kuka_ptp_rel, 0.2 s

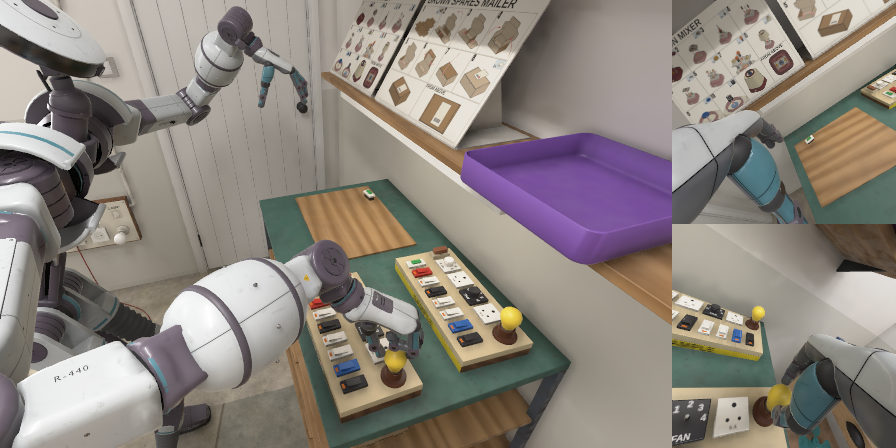R joints 109 82 -99 119 40 -66 80, 661 -497 125, 11 -6 -99, 86 -49 12, 22, tips 21 29 152, 23 87 155, 8 56 87. L joints 87 62 -28 123 70 -105 44, 610 330 412, 0 0 -100, -100 0 0, 119, tips 22 14 152, 30 -130 154, 6 -130 154. Torso joints 481. Base. Camera 431 -898 727, 23 80 -55, 96 -29 -2

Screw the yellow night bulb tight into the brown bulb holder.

R: PTP_REL {A1 0.01, A2 0.03, A3 0.02, A4 0.10, A5 -0.03, A6 -0.07, A7 0.03}
R: GRIP(28.6)
R: SET_thumb({thumb_x 0.1, thumb_y -1.6, thumb_z -0.1})
R: SET_index({index_x -0.4, index_y 1.3, index_z 0.1})
L: PTP_REL {A1 -0.06, A2 0.10, A3 0.08, A4 0.06, A5 0.07, A6 0.05, A7 0.00}
